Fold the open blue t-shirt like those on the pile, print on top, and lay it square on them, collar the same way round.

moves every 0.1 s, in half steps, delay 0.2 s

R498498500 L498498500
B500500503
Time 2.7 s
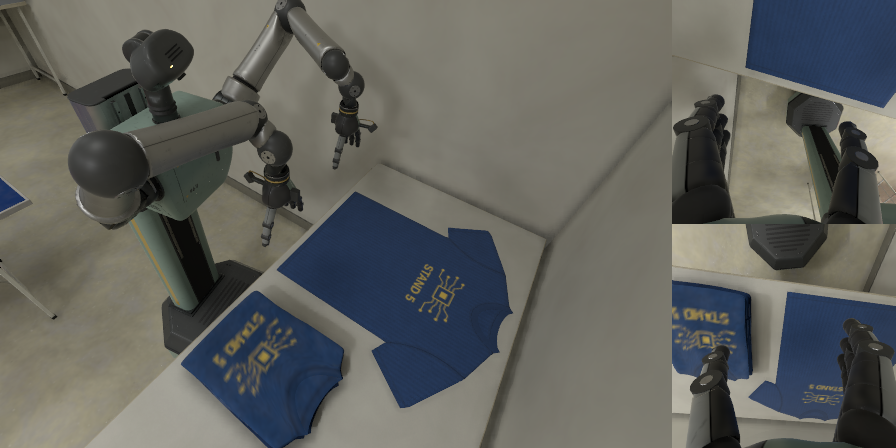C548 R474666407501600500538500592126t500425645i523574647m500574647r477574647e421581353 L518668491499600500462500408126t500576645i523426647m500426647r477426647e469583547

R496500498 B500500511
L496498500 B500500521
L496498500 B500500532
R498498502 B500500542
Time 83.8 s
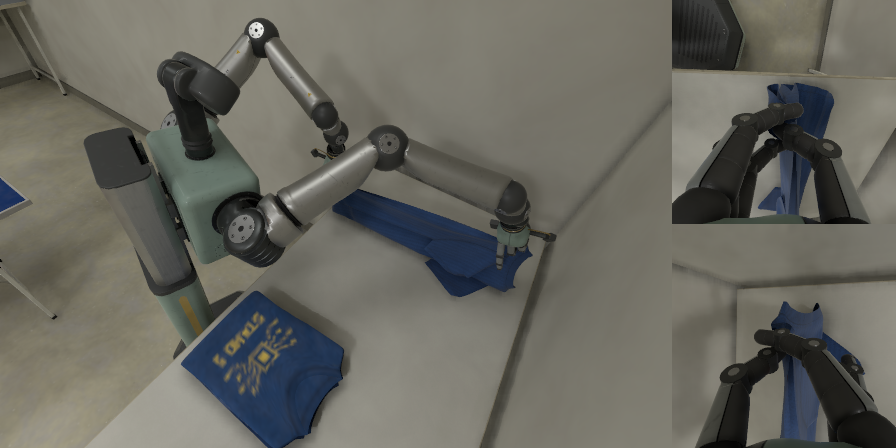C548 R642680408551583525463547420000t500495643i523480635m500513647r477577645e533603407 L513697479507599511557487581000t500496640i523510639m500480648r477506642e452588508

R488528471494504506500 L497508490504498496500
R486526473496502504500 L497508490504500496500
R486528471496502504500 L494510492
R488528473494502506500 L494510492504500498500
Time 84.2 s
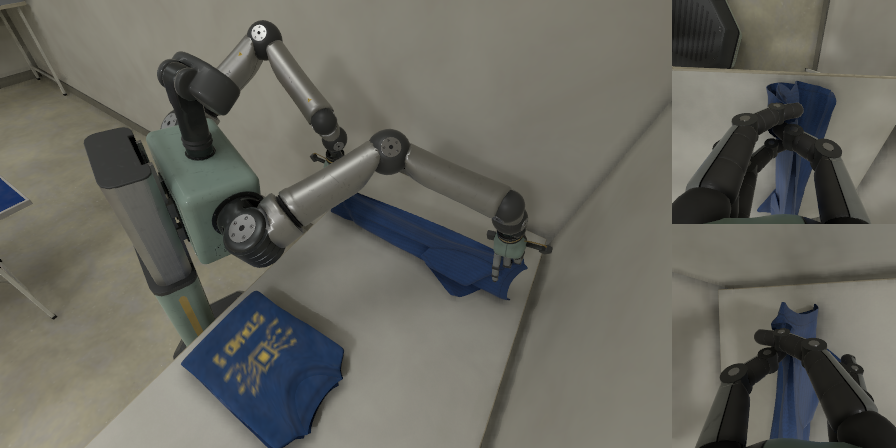C548 R639688401547586519459541418000t500496643i523480635m500514647r477577645e535607407 L513699477509598515556483581000t500496640i523510639m500480648r477506642e455589506

R488528473494502506500 L496510492504500496500
R488528473496502506500 L496508492504500496500
R488528471494504506500 L496508492504500496500
R488526471494504506500 L496510492
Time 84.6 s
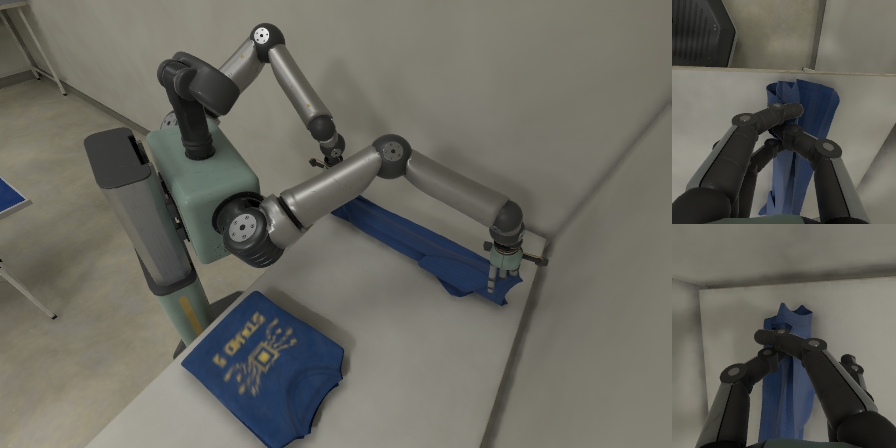C548 R637695395544589515456536418000t500496643i523480635m500514647r477577645e537610407 L513702475511598517556479580000t500496640i523510639m500480648r477506642e457590503

R486528471494502506500 L495510490504500498500
R486526471494502504500 L493510488504500496500
R484526471494502504500 L491512485
R482522473494504506500 L483514479
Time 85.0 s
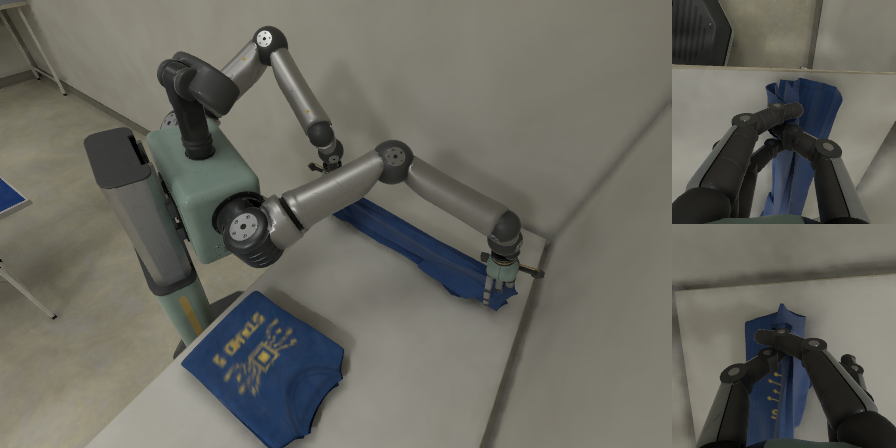C548 R635702389541591510453530417000t500496643i523480635m500514647r477577645e538613407 L513704472513597520556476579000t500496640i523510639m500480648r477506642e459591501

R478518471492504506500 L480516473
R480514473492502506500 L478516473e513504479
R481514475492502506500 L479514475e511504481
R485510481m500470486 L485508481
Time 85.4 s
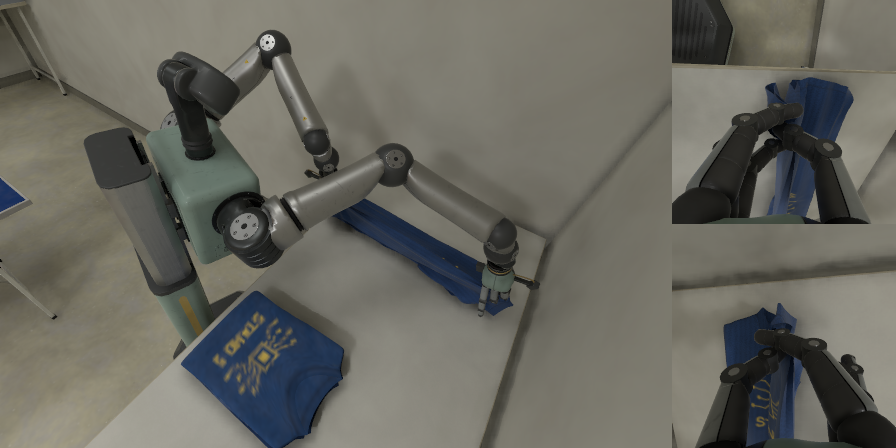C548 R631707382537593504450524417000t500496643i523480635m500514647r477577645e539615408 L509708467513597520556476579000t500496640i523510639m500480648r477506642e462592498

R489506489496502502500 L489506489
L492502496
R496498500 L494500500
hold
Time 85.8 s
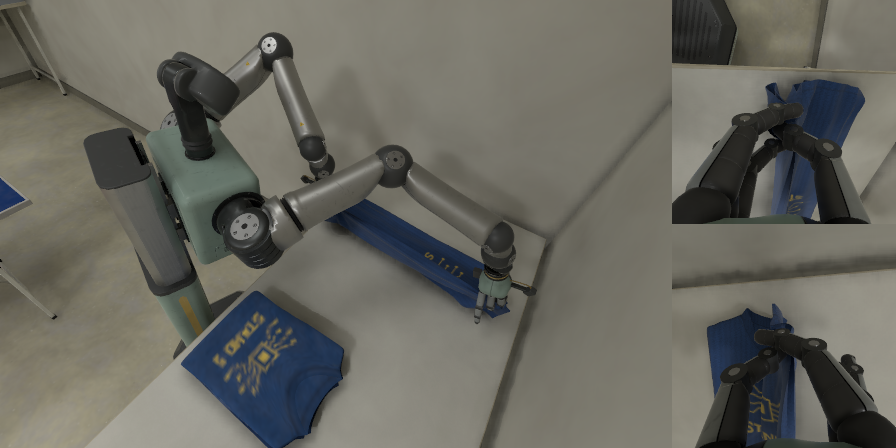C548 R629709379535594501449520417000t500496643i523480635m500514647r477577645e539616408 L508710464513597520556476579000t500496640i523510639m500480648r477506642e463593496

hold
R498496500
hold
hold
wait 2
